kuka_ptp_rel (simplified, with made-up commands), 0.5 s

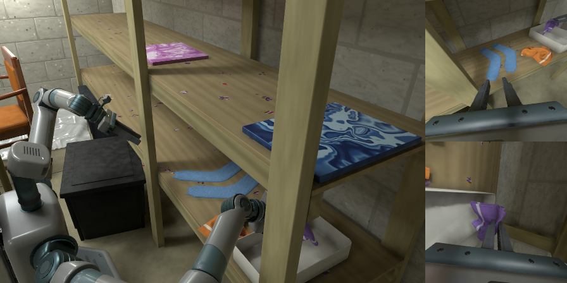R joints 126 66 -110 100 -121 55 -37, 762 -502 154, 89 -13 -44, 43 -7 90, 8. L joints 147 52 -96 130 100 -70 -119, 490 155 232, 70 -31 -64, -40 -92 0, 36. Torso joints 72. Base. Camera 66 -1037 878, 49 73 -47, 83 -56 0

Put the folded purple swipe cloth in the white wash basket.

R: PTP_REL {A1 -4.47, A2 -7.01, A3 -1.99, A4 -12.36, A5 6.34, A6 -4.49, A7 -5.19}
R: GRIP(4.8)
L: PTP_REL {A1 0.04, A2 0.02, A3 0.02, A4 0.07, A5 0.00, A6 -0.01, A7 0.06}
